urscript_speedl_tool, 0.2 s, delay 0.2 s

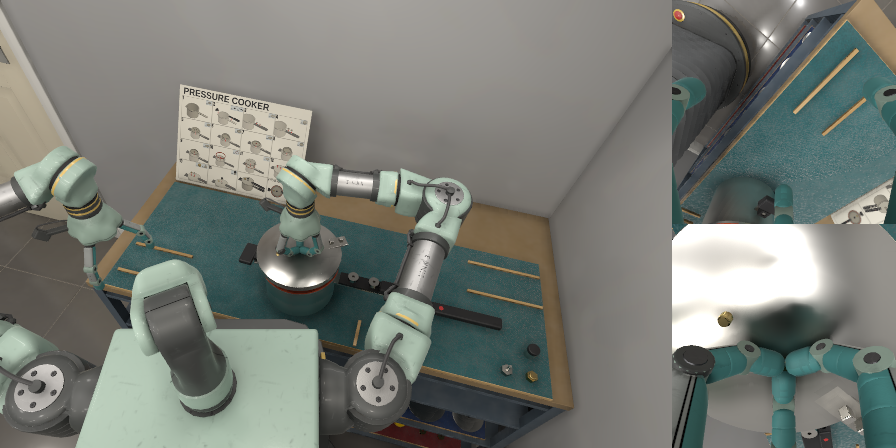R -31 798 585, 0 100 0, 83 1 56, 2, tips 0 -9 132, 8 5 132, -7 4 132. L -426 749 518, 0 100 0, -84 0 55, 130, tips 0 73 147, 63 -36 147, -63 -37 147. Base. Camera 976, 5 76 64, 100 -7 0

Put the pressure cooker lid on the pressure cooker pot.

speedl(in_tool([0.001, 0.000, 0.002, 0.00, 0.00, 0.00]), a=5) # right
rq_move(219) # right
set_thumb([0.000, 0.000, 0.000]) # right
set_index([0.000, 0.000, 0.000]) # right
set_middle([0.000, 0.000, 0.000]) # right
speedl(in_tool([0.000, 0.000, 0.000, 0.00, 0.00, 0.00]), a=5) # left
rq_move(21) # left
set_thumb([0.000, 0.000, 0.000]) # left
set_index([0.000, 0.000, 0.000]) # left
set_middle([0.000, 0.000, 0.000]) # left
set_base([0.000, 0.000, 0.00])
